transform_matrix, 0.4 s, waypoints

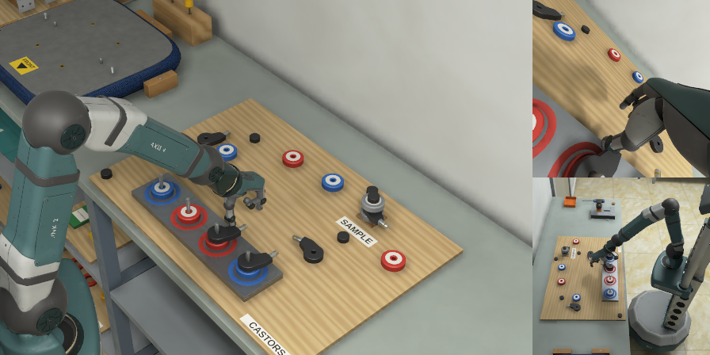R 494 225 61, 0 0 -100, 90 43 0, 39, tips 15 9 124, 15 84 126, 6 43 74. Base. Camera 174 -992 1264, 22 72 -66, 96 -29 0
matrix: -0.433 0.901 0.000 0.494 0.901 0.433 -0.001 0.225 -0.001 0.000 -1.000 0.061; gripper: 0.039; thumb: 0.015 0.009 0.124; index: 0.015 0.084 0.126; middle: 0.006 0.043 0.074
base: 0.000 0.000 0.000

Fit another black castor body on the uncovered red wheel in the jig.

matrix: -0.428 0.904 0.001 0.497 0.904 0.428 -0.002 0.225 -0.002 0.000 -1.000 0.075; gripper: 0.040
base: 0.000 0.000 -0.001
